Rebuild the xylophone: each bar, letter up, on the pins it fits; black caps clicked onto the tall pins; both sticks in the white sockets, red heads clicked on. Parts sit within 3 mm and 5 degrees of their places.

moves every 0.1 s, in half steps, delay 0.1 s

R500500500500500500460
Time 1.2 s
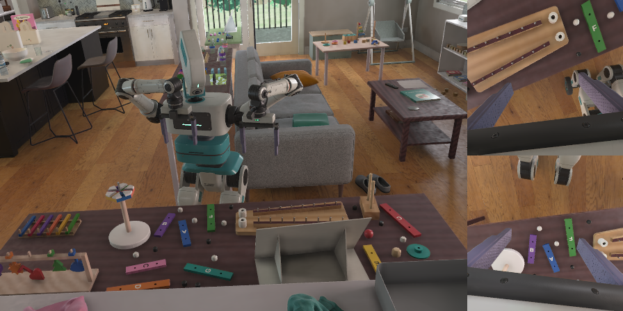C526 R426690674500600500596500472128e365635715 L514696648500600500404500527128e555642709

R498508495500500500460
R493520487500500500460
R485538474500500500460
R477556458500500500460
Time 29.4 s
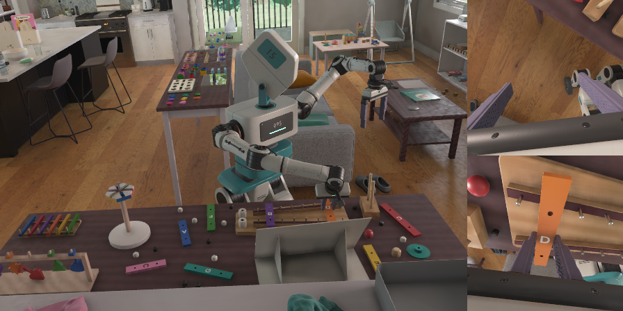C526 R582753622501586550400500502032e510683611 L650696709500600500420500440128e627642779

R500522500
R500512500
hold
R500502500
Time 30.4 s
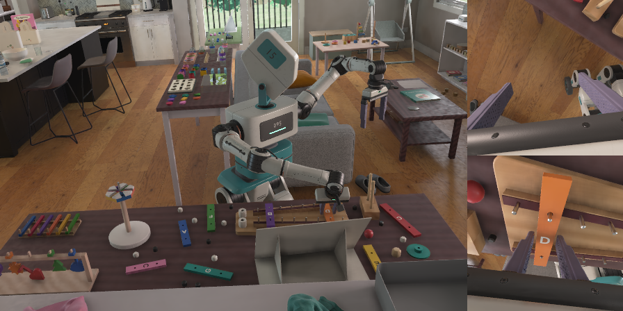C526 R582758622501587550400500502042e511685611 L650696709500600500420500440128e627642779

hold
R500498500
R500484500
R498464499
R491438495496494498500
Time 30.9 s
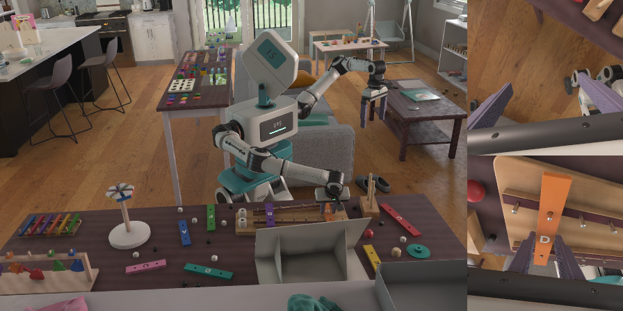C526 R582756622501586550400500502037e510685611 L650696709500600500420500440128e627642779

R480422487494486494518
R453432473491480491500
R425454458489476487500
R411476450489474487500
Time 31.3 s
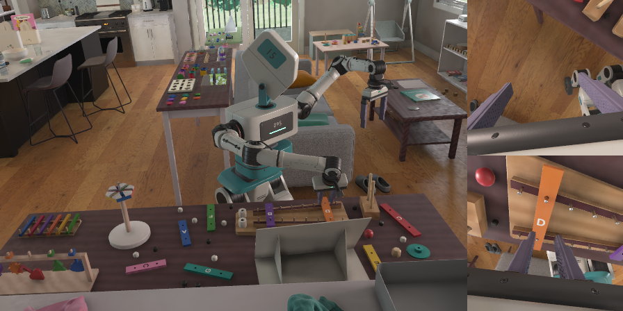C526 R576742619500589546400504493037e504676608 L650696709500600500420500440128e627642779

R407492450490476490500
R405502449490478493500e414488486
R404508446490478493500
R406508447490478493500
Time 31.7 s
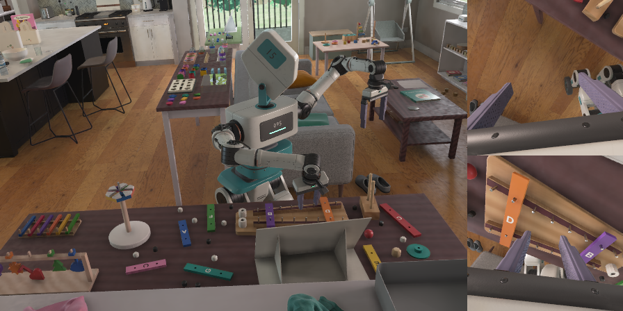C526 R556739607501592538404512474055e483672603 L650696709500600500420500440128e627642779

R405508449491478495500
R405508449491478495500
R406508447489478494500
R406508447489480494500
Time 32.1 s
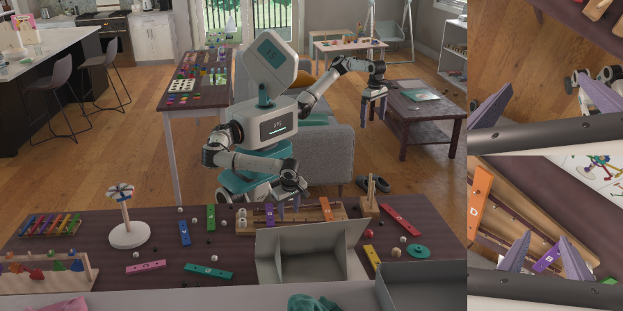C526 R534741596500595531411515457055e465673603 L650696709500600500420500440128e627642779

R406508447489480494500
R406508447491478495500e436506518
R405506449490476497500e442506519
R405506449490478497500e447510519
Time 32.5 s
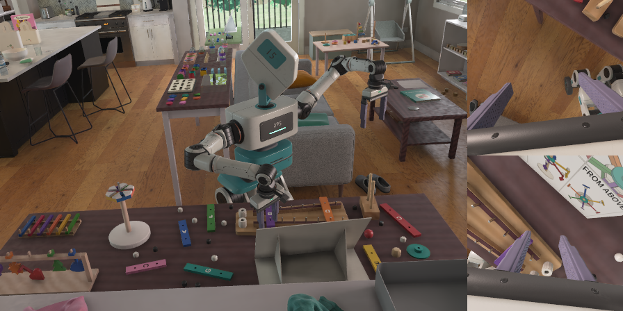C526 R513743584501597524420515442055e448675606 L650696709500600500420500440128e627642779

R408508448490478497500e450510521
R406508447490478497500e451512524
R406508447488478496500e453512525
R406508447488478498500
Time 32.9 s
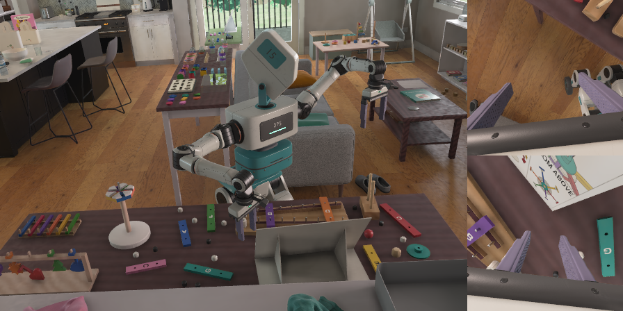C526 R492744572501599517432513428055e436678611 L650696709500600500420500440128e627642779

R406510447489476499500
R408516448491474500500
R409524449488474501500
R418538454487474500500
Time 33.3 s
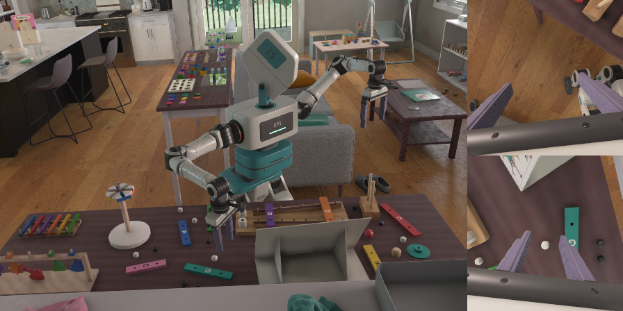C526 R471747560500600509446508416055e429680616 L650696709500600500420500440128e627642779

R432550461488474501500
R459548476491480500500
R483538489494488499500
R497520496
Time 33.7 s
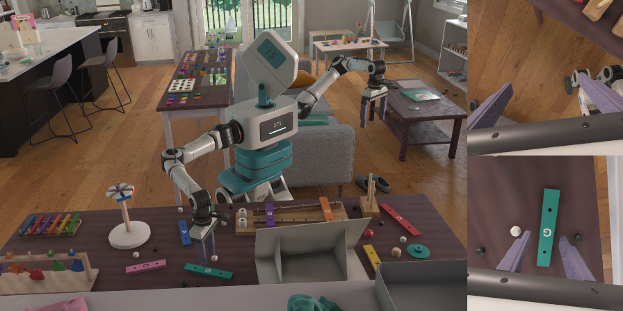C526 R457756552500600501462501407055e424684619 L650696709500600500420500440128e627642779

hold
hold
hold
hold
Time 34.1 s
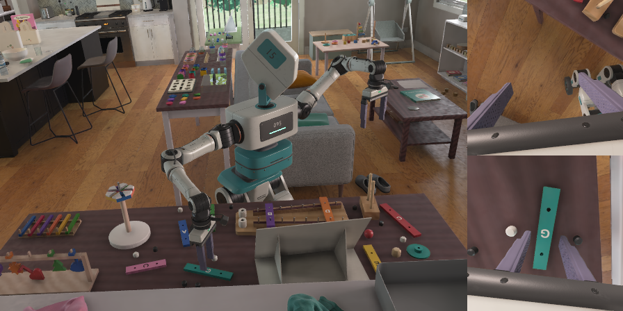C526 R456759552500600500464500407055e424684619 L650696709500600500420500440128e627642779

R499512502
R499524502
R500536500
R500540500
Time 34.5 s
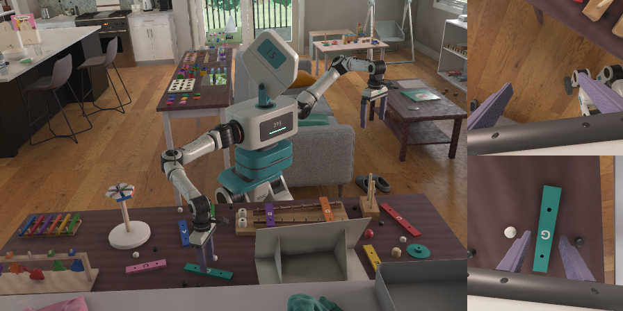C526 R456762552500600500464500407055e424685619 L650696709500600500420500440128e627642779

R500534500
R500524500
R500512500
R500504500
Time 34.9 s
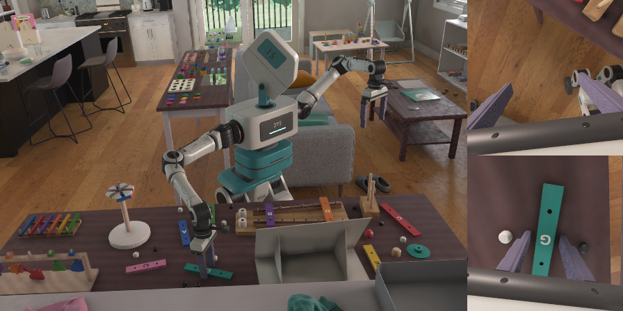C526 R456769552500600500464500407055e425686618 L650696709500600500420500440128e627642779

hold
hold
R500500500500500500460
R500500500500500500460
R500500500500500500460
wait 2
R500500500500500500464
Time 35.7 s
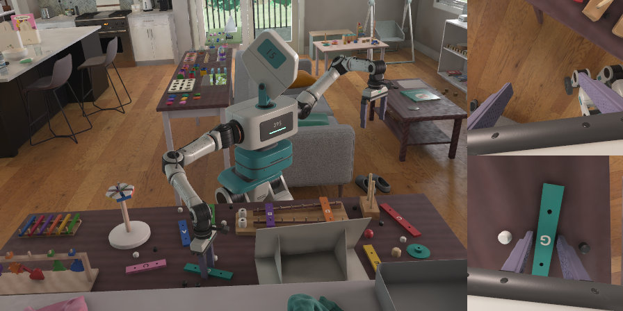C526 R456769552500600500464500407036e425686618 L650696709500600500420500440128e627642779

hold
hold
R500492500
R500476500500498500500
R505456503500490500500
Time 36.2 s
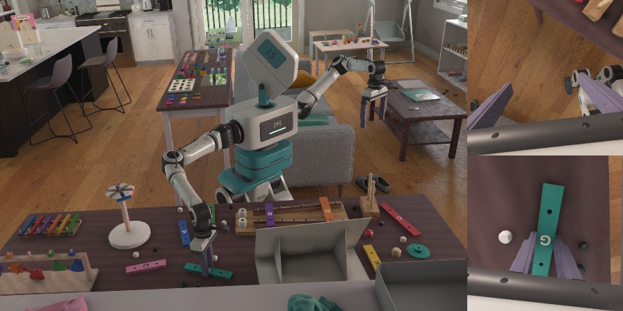C526 R456768552500600500464500407033e425686619 L650696709500600500420500440128e627642779

R513438509500476500500
R523434517499466502500
R535440528502462501500
R547452539502460501500
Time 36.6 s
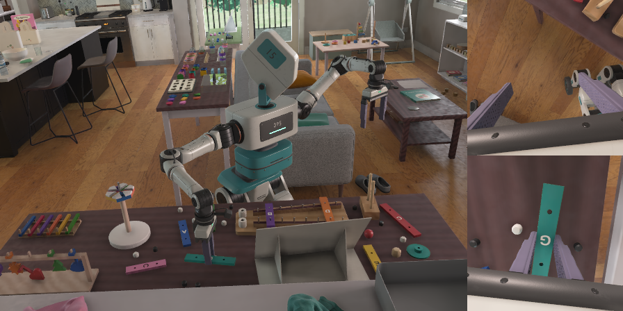C526 R460755555500600499484499401033e423685620 L650696709500600500420500440128e627642779

R559464547502460501500e498490504
R566474554502460501500e502488501
R575480558501460498500
R578486562501460498500
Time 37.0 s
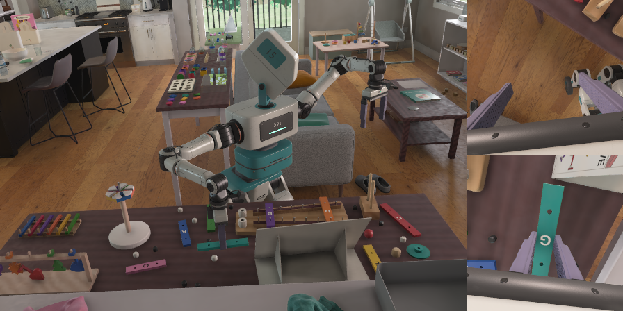C526 R473748565499600499515499401033e422683621 L650696709500600500420500440128e627642779

R580490563503460499500
R581490564503460499500
R583490565503460499500
R581490564501460498500e535478478
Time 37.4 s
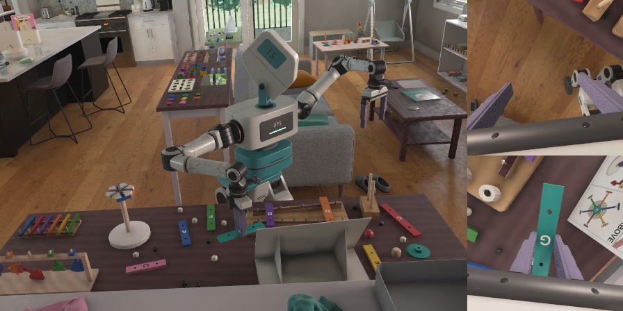C526 R491745580499600500545500411033e426681618 L650696709500600500420500440128e627642779

R580490566501460498500
R580488566500460500500
R581492564502460501500
R581492564501460498500
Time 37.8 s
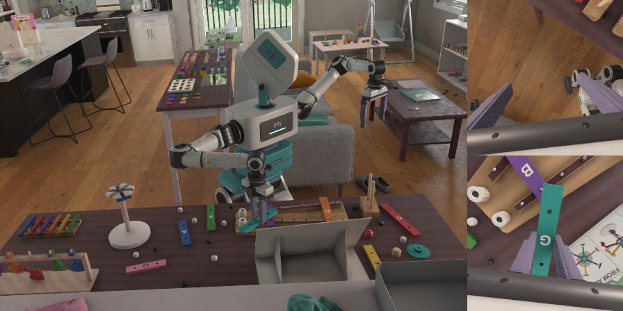C526 R509743595499600500570500429033e435676612 L650696709500600500420500440128e627642779

R581490564501460498500
R580490563501460498500e576476477
R578496562503460499500e574476481
R573502559501460498500
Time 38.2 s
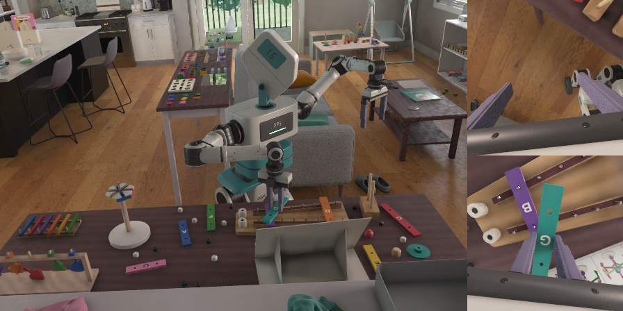C526 R527741609499600500589501454033e451672606 L650696709500600500420500440128e627642779

R568510555501460498500
R560520546501460498500
R547532534501462498500
R531536523501470498500
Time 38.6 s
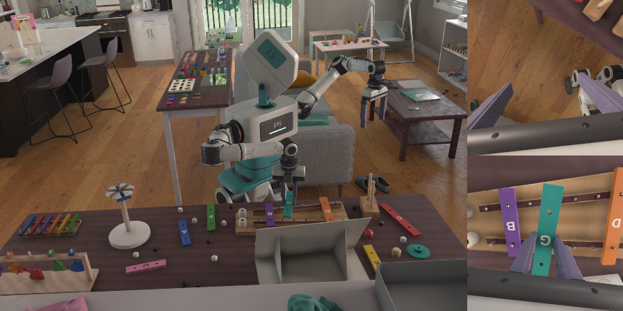C526 R541744620500600500599500484033e467670603 L650696709500600500420500440128e627642779

R514534512500478500500
R505522503500488500500
R502510501500496500500
R500502500
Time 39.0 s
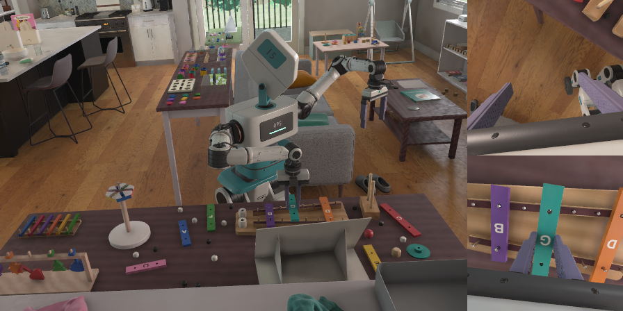C526 R545751623500600500600500498033e473673603 L650696709500600500420500440128e627642779

hold
hold
R498508499
R498518499
R500526500
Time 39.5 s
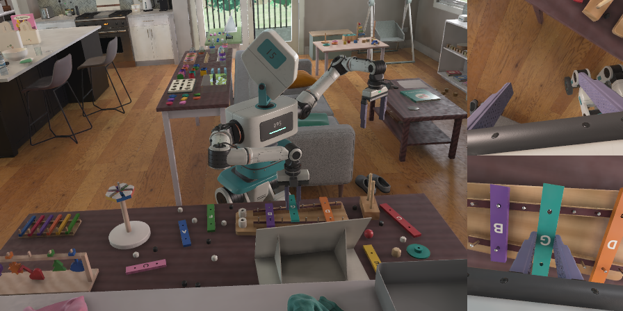C526 R545752622500600500600500498033e473674602 L650696709500600500420500440128e627642779

R500526500499500497500
R501524498e500504500
R500522500500500500500
R500512500
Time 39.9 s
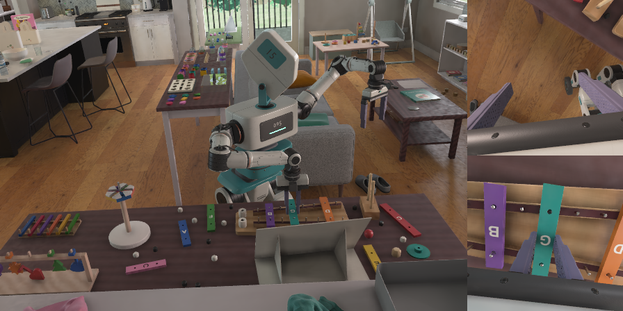C526 R545757622501600500600499498033e473676602 L650696709500600500420500440128e627642779

hold
hold
R500502500500500500510
R500502500500500500504
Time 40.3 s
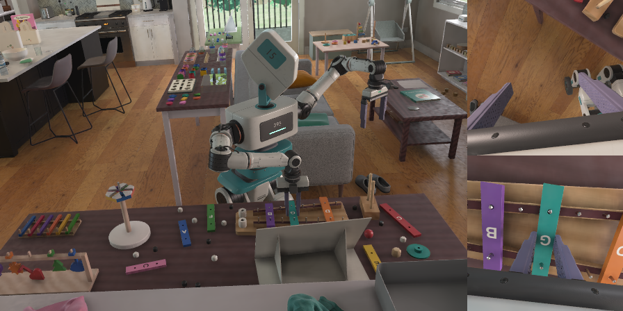C526 R545759622500600500600500498033e474677602 L650696709500600500420500440128e627642779

hold
hold
hold
hold
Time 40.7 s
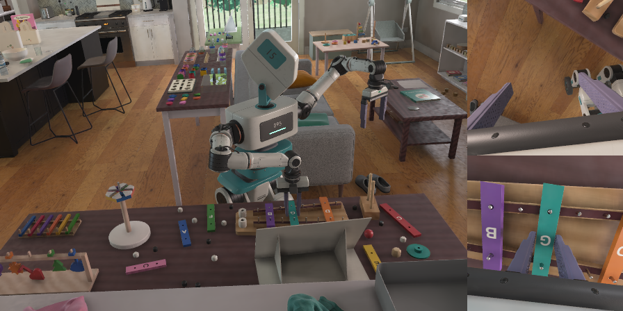C526 R545759622500600500600500498037e474677602 L650696709500600500420500440128e627642779

R500492500
R500478500
R496456498
R490434497
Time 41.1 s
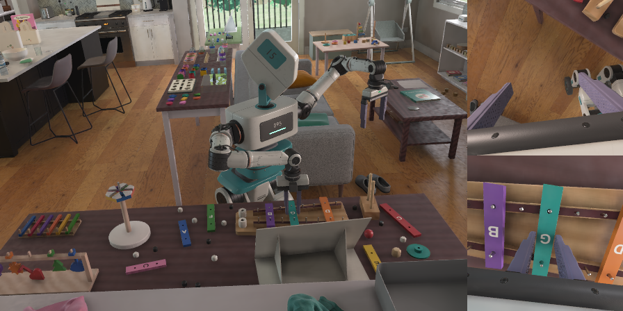C526 R544756622500600500600500498037e473676602 L650696709500600500420500440128e627642779

R478426495
R462428491
R457442491
R467460494
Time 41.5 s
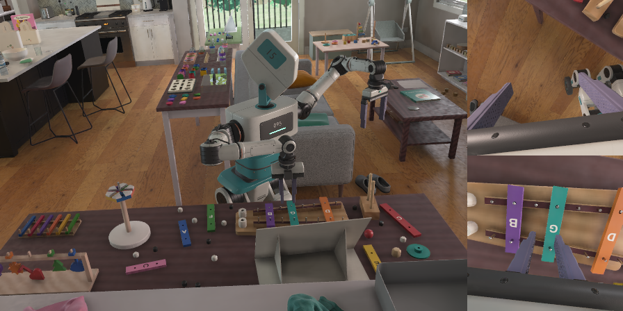C526 R538740621501600500600499498037e466670604 L650696709500600500420500440128e627642779

R481478497
hold
R498500499
hold
hold
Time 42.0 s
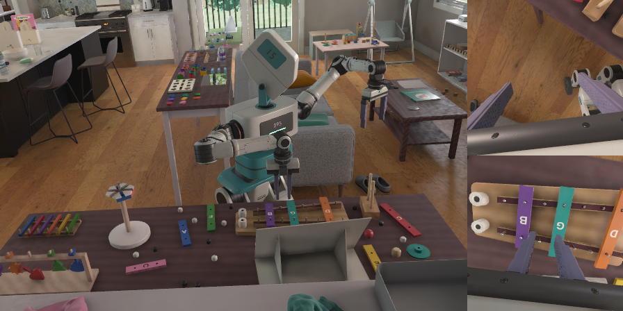C526 R535736620500600500600500498037e461669605 L650696709500600500420500440128e627642779

B500500497
B500500487
B500500472
L499500497 B500500458
R498500499 B500500446
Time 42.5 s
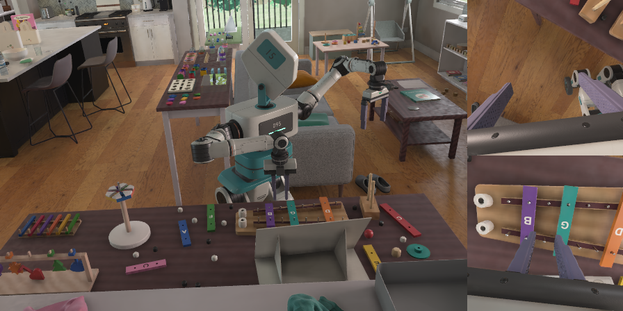C526 R530736619500600500600500494037e456669607 L650696704500600500417500444128e629642775

R498500499 B500500438
L498500499 B500500432
B500500430
B500500431
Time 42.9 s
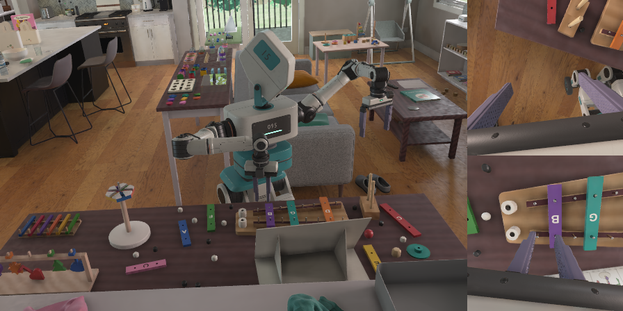C526 R510736618500600500597500475037e435669620 L643696678500600500408500460128e636642752

B500500436
B500500443
B500500453
B500500465
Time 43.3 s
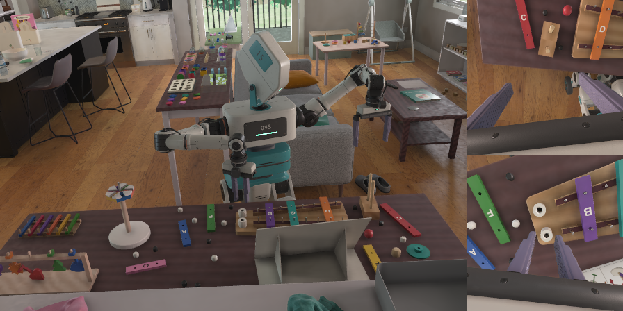C526 R489736621500600500590500457037e415669638 L631696654500600500402500479128e639642727

L502500501 B500500479
hold
R503500499 L504500502
hold
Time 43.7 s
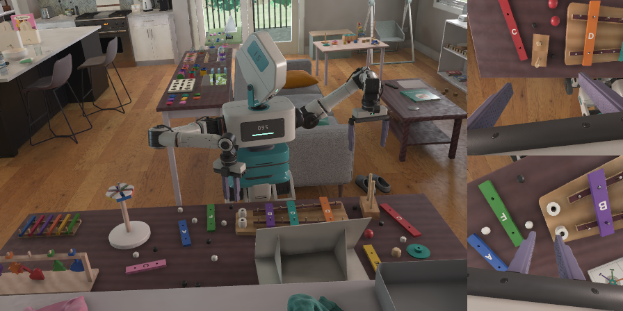C526 R481736623501600500587500450037e409669646 L626696645500600500401500486128e639642718

hold
hold
R486508509500494500519
R469516520500484500500
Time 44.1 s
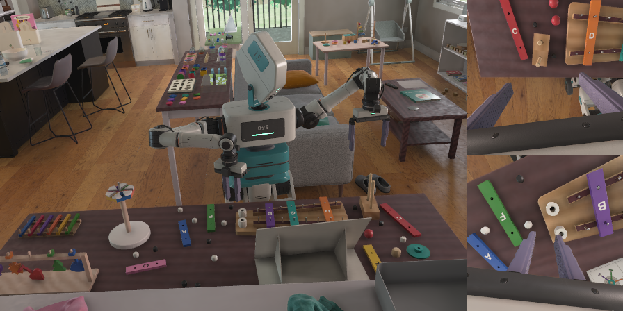C526 R482736623500600500587500450037e410669645 L626696646500600500401500486128e639642719

R446528532500474500500
R431538540500466500500
R425546546500462500500
R425550546500460500500
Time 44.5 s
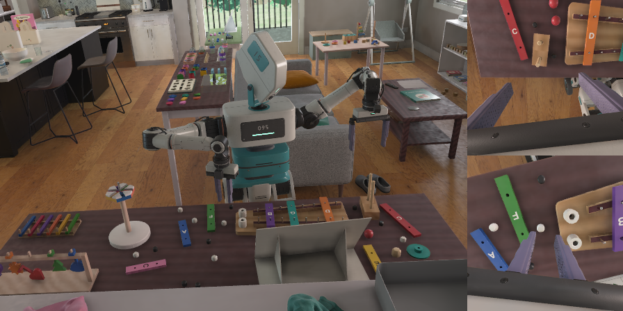C526 R471742630501600500595499467037e399674654 L626696646500600500401500486128e639642719

R434554539499460502500
R446558532501462503500
R466550521501470503500
R485536510502482501500
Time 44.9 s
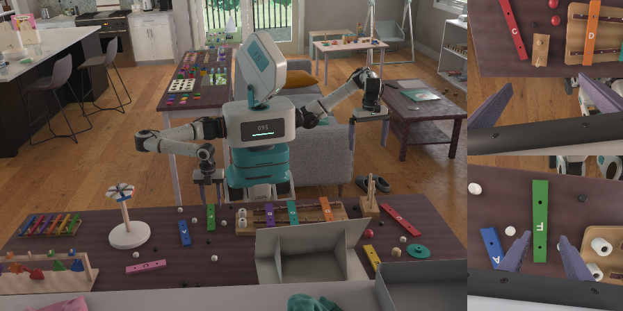C526 R456754639501600500600499497056e387683669 L626696646500600500401500486128e639642719

R496518503500492500500
hold
R500500500
hold
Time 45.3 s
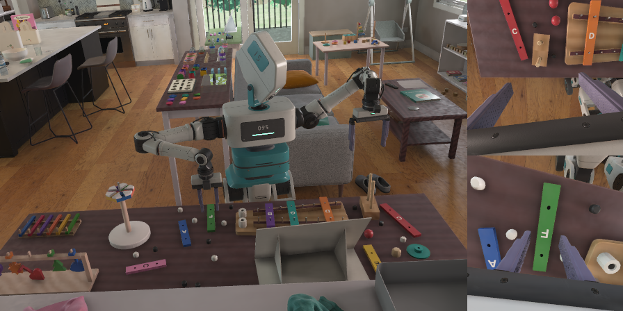C526 R454759640500600500600500506056e386684671 L626696646500600500401500486128e639642719

R500502500
R500512500
R498522499502498501500
R498534499
R500540500500500500500
